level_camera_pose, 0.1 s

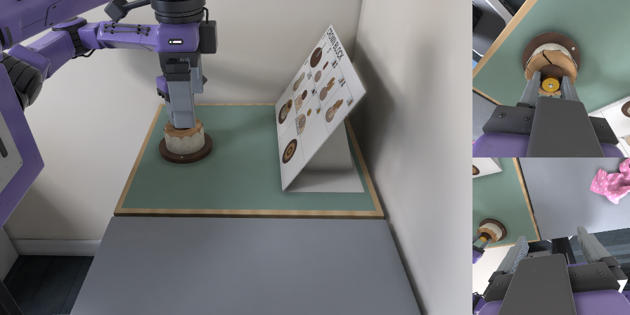R -78 271 513, 0 100 0, -3 0 -100, 94. L -160 517 887, 0 100 0, 80 0 60, 40. Base. Camera 614, -2 59 81, 100 3 0
R481568378500600500497500400094 L460629472500600500580500560040 B500500500

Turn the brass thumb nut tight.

L460629472500600500579500561040
